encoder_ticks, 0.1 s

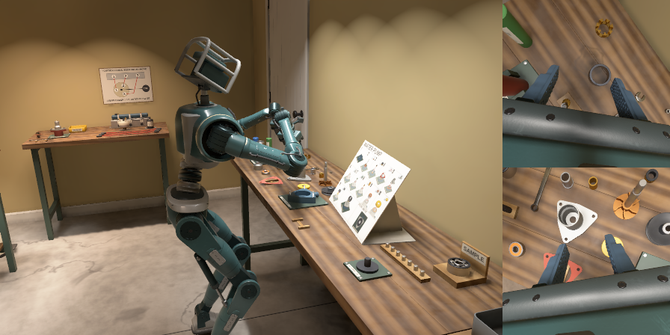R joints 65 7 -61 104 -134 99 45, 463 71 168, 41 27 -87, 55 -84 0, 54. L joints 47 53 -33 106 -146 104 65, 528 411 164, 43 40 -81, 67 -74 -1, 77. Torso joints 376. Base. Camera -198 -1708 676, 23 93 -29, 97 -25 -3
2791,2128,1353,3231,526,3171,2554,54,2585,2654,1677,3252,385,3230,2790,77,376,0,0,2048

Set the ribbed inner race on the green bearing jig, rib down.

2791,2129,1354,3233,526,3171,2555,54,2585,2655,1678,3253,385,3231,2790,77,376,12,19,2045
